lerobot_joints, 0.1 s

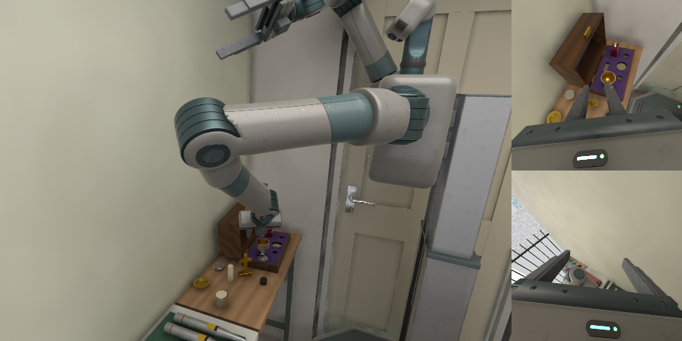R joints 151 -5 -102 101 76 -28 118, 450 354 776, 49 76 -42, 59 -65 -48, 128. L joints 90 49 -144 131 -13 -31 -90, 461 149 171, 38 -58 -72, -83 -56 1, 36. Torso joints 796. Camera 83 956 661, 41 -87 -28, -90 -43 3
{"right_j1.pos": 150.5, "right_j2.pos": -5.0, "right_j3.pos": -102.5, "right_j4.pos": 100.9, "right_j5.pos": 75.9, "right_j6.pos": -28.0, "right_j7.pos": 117.8, "right_grip.pos": 100, "left_j1.pos": 90.3, "left_j2.pos": 48.8, "left_j3.pos": -144.4, "left_j4.pos": 130.7, "left_j5.pos": -13.4, "left_j6.pos": -30.6, "left_j7.pos": -90.2, "left_grip.pos": 28, "t1.pos": 795.6}

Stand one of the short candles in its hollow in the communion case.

{"right_j1.pos": 150.5, "right_j2.pos": -5.0, "right_j3.pos": -102.5, "right_j4.pos": 100.9, "right_j5.pos": 76.0, "right_j6.pos": -28.0, "right_j7.pos": 117.6, "right_grip.pos": 100, "left_j1.pos": 87.9, "left_j2.pos": 54.9, "left_j3.pos": -140.9, "left_j4.pos": 116.0, "left_j5.pos": -22.7, "left_j6.pos": -4.9, "left_j7.pos": -93.4, "left_grip.pos": 28, "t1.pos": 795.5}
